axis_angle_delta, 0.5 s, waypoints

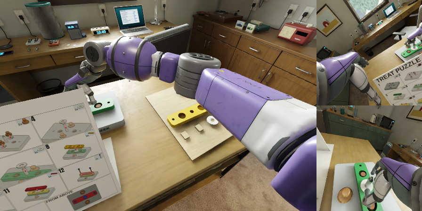R 630 59 83, -18 17 -97, 66 75 1, 31, tips 15 15 108, 16 78 108, 6 44 71, -10 41 63. L 453 398 347, 0 0 -100, -100 0 0, 96, tips 15 12 123, 21 -106 124, 4 -106 125, -13 -107 122. Base. Head -27 45. Camera 179 -37 439, 62 -32 -71, -46 -89 0

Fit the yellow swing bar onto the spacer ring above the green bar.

right position: -1.1 -2.4 4.1; rotation: -0.30 0.95 -0.05 0.5; gripper: 3.0; thumb: -0.1 0.0 0.0; index: 0.0 0.0 0.0; middle: 0.0 0.0 0.3; ring: 0.0 -0.1 0.2
left position: 0.0 0.0 0.0
base: -0.1 0.0 0.0
